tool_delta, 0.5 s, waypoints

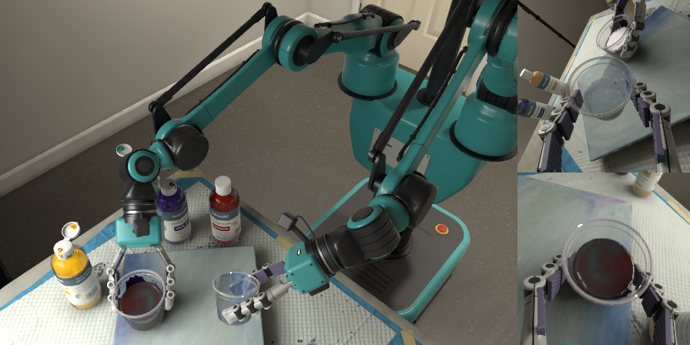R -216 807 459, 5 65 -76, -100 0 -7, 83. L -34 726 420, -85 50 -18, 9 46 88, 67. Camera 1644, 0 71 71, 100 0 0

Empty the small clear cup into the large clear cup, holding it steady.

R499500501500501501498 L420537428499492454499
